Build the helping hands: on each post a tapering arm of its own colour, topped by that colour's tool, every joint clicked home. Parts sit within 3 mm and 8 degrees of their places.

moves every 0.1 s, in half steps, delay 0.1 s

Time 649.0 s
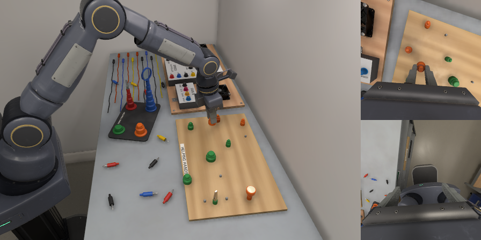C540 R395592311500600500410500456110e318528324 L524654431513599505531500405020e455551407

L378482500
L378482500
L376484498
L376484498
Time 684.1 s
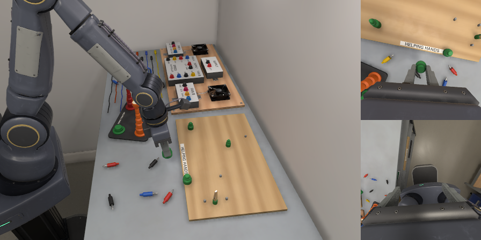C540 R395592311500600500410500456110e318528324 L485654394514599503521500402026e432534396

L396488540
L400488556
L413488570
L423488579e456492478
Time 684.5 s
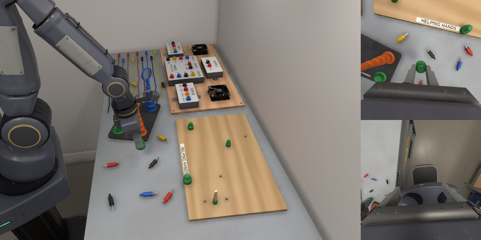C540 R395592311500600500410500456110e318528324 L464651404514599503521500402026e416528392

L429490586e475496485
L434492592
L435498596
L441506590
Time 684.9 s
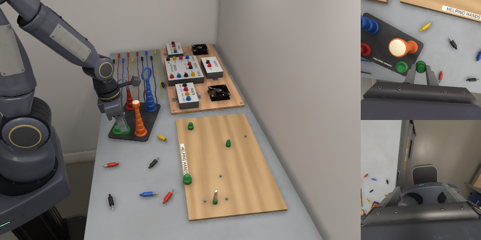C540 R395591311500600500410500456110e318528324 L450650421514599502521499402026e410527389

L452518570
L469528547
L483522526
hold
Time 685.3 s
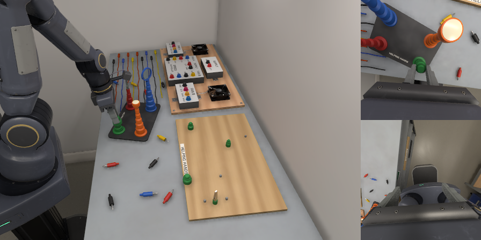C540 R395592311500600500410500456110e318528324 L442654434513599503521500402026e418529393

hold
hold
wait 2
L501500498
hold
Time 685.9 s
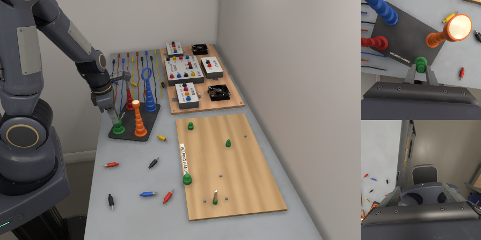C540 R395592311500600500410500456110e318528324 L441654434513599503521500402026e421530394

hold
hold
L498510499
L498518501
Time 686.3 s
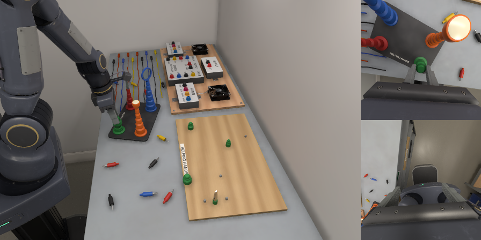C540 R395592311500600500410500456110e318528324 L442654434513599503521500402026e421530394

L498520501
L498514501
L498510501
L498510501
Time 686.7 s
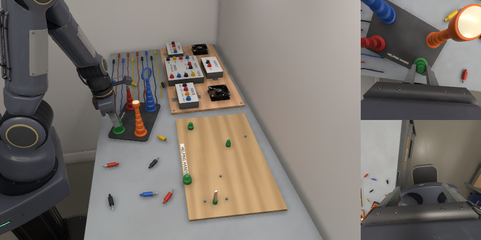C540 R395592311500600500410500456110e318528324 L442658434513599503521500402026e427532395

L498514499
L498516499
L498516499
L498518499
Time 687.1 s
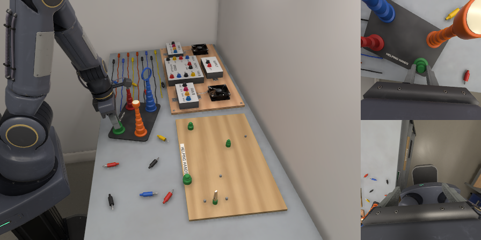C540 R395591311500600500410500456110e318528324 L442660434514599503521500402026e431533396

L498522499
hold
L498516499
L498510499
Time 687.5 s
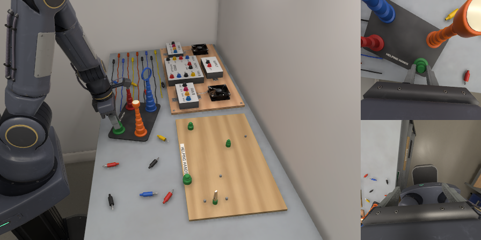C540 R395592311500600500410500456110e318528324 L442660434515599503521500402026e432533396

L500502500
L500494500
hold
hold
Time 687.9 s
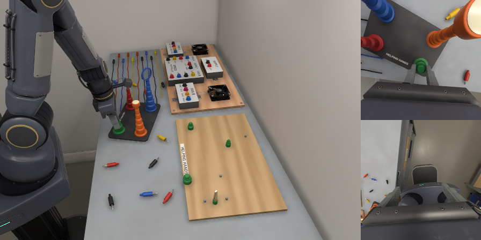C540 R395592312500600500410500456110e318528324 L442660434513599503521500402026e431533396

hold
hold
L498494501501500498514
hold
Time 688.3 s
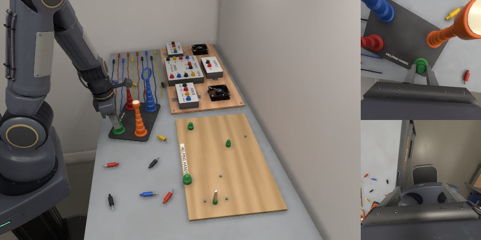C540 R395591311500600500410500456110e318528324 L442660434513599503521500402026e431533396

hold
hold
hold
hold
L502486494
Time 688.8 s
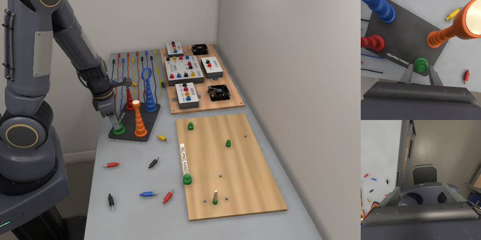C540 R395591311500600500410500456110e318528324 L442660435513599503521500402040e430533396

L506466487
L515454467498502499500
L531452440500504500500
L545466419500506500500
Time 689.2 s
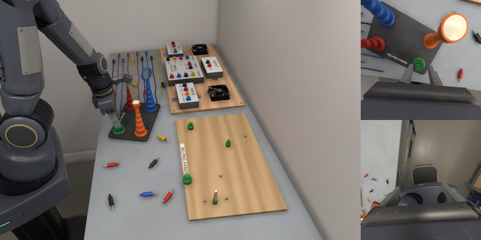C540 R395591311500600500410500456110e318528324 L443654431514599502520500402040e418529393

L552484408502506501500
L557498404500506500500
L561504405498506499500
L566506408498506499500
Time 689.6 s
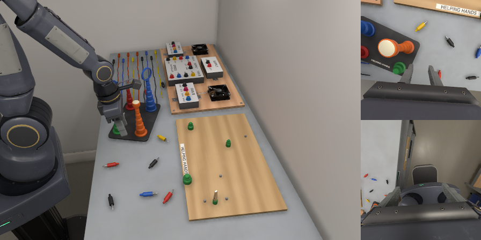C540 R395592311500600500410500456110e318528324 L454650414514599503516501401040e408527390

L575508413498506499500
L582508419498506499500
L589508425498506499500
L591508433498506499500
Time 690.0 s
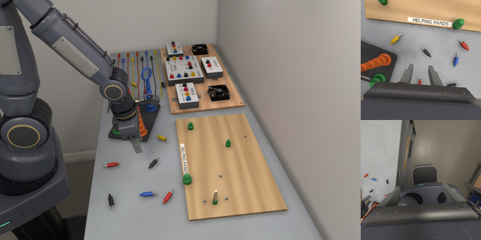C540 R395592311500600500410500456110e318528324 L469651396513599502511501401040e417529392

L595508439498506499500
L596508445498504499500
L595510447499506498500
L583514454501506498500
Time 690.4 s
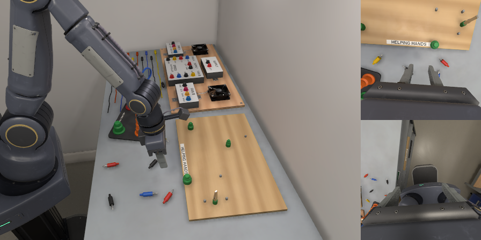C540 R395592311500600500410500456110e318528324 L489653383513599501507500400040e433534396

L563518467501504498500
L538516481e542526505
L517508492
hold
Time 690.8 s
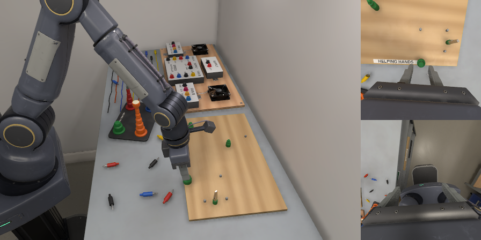C540 R395592311500600500410500456110e318528324 L503657375514599501504500400040e446541397

hold
hold
hold
hold
L497498503
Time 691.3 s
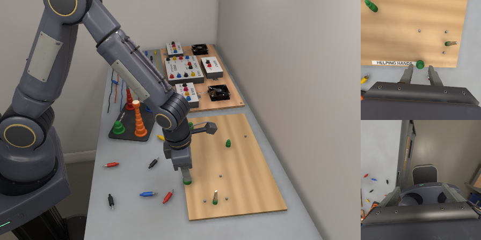C540 R395592311500600500410500456110e318528324 L504657375514599501504500400040e447541397

hold
hold
hold
L496510501
L496522501
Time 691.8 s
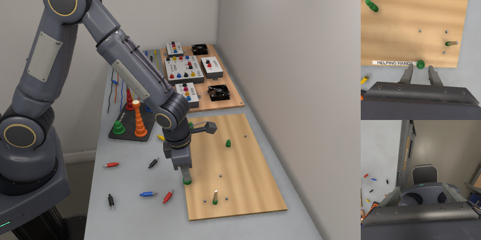C540 R395592311500600500410500456110e318528324 L504657376514599501504500400040e447541397

L496530501
L498526501
L498516501
L498506501500502500500
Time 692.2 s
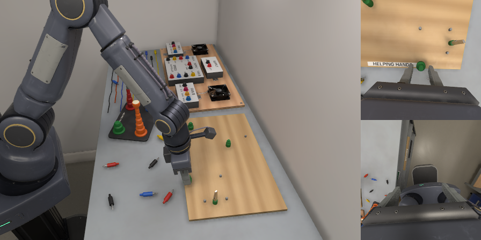C540 R395592311500600500410500456110e318528324 L503662376514599501504500400040e450544397

hold
hold
L498496501500500500460
hold
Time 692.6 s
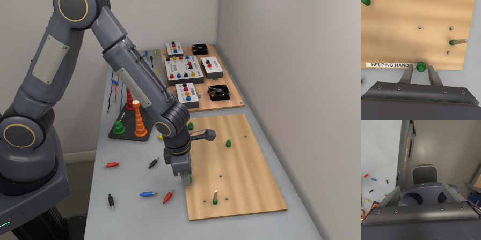C540 R395592311500600500410500456110e318528324 L503664376514599501503500400040e451544397

hold
L498498499
hold
hold
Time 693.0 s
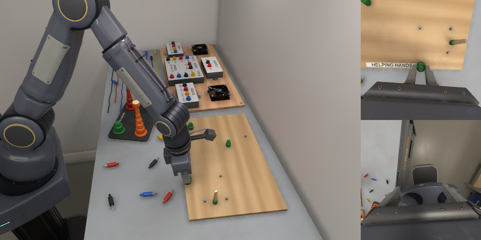C540 R395592311500600500410500456110e318528324 L503663376514599501503500400021e451544397

L495496503
L485482508
L469466514
L443460528
